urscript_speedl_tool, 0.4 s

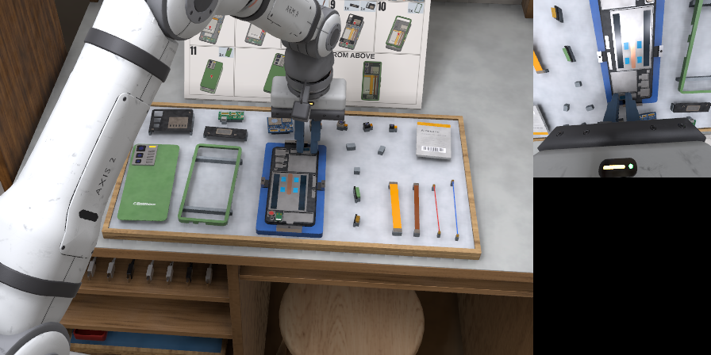R 55 867 907, 1 100 0, -100 1 8, 11. Base. Camera 912, -1 72 69, 100 1 0

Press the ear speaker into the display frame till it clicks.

speedl(in_tool([0.001, 0.000, -0.003, 0.00, 0.00, 0.00]), a=5)
rq_move(255)
set_base([0.000, 0.000, 0.000])
